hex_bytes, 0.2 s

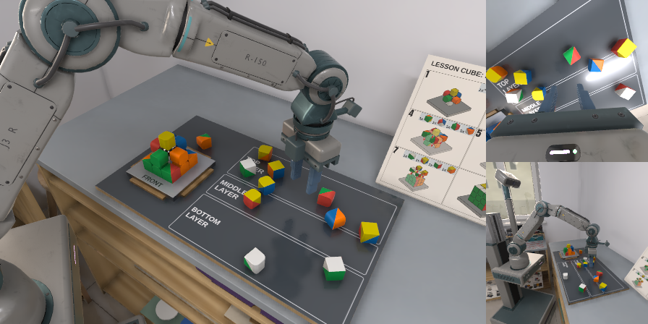R 124 479 504, 1 100 0, 53 0 -85, 38. Camera 1351, 0 65 76, 100 -1 0

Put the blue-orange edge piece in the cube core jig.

93DA3D87180E8118C6A66
